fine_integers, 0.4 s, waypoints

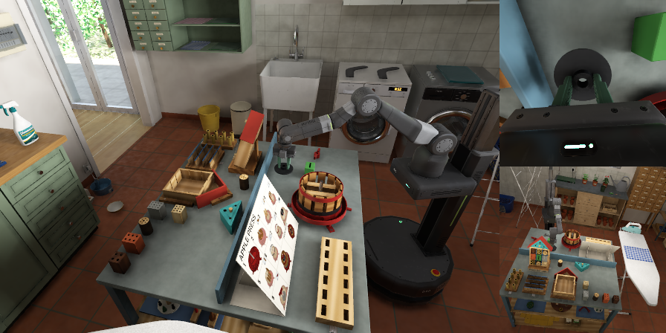R 769 -109 82, 0 0 -100, -92 39 0, 35. Base. Camera 1013 1095 979, -4 -81 -59, -100 8 -4
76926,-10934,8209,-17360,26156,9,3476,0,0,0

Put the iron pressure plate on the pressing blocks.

75949,-9029,22600,-17355,26152,-9,46,11,-1,-3
